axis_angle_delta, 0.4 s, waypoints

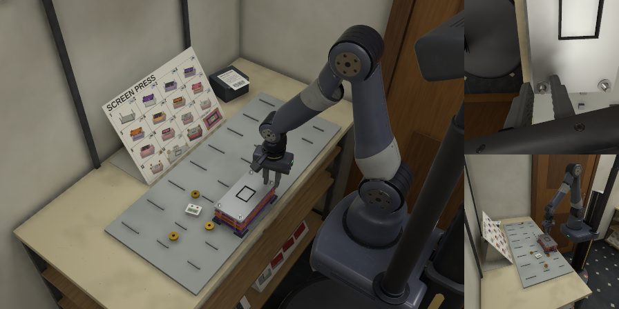R 376 26 95, -1 -2 -100, 97 25 -1, 24. Base. Camera -94 852 1153, 42 -57 -71, -80 -60 -1

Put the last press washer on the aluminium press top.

position: 0.0 0.0 0.9; rotation: -0.01 0.01 -1.00 3.3
base: 0.0 0.0 0.0
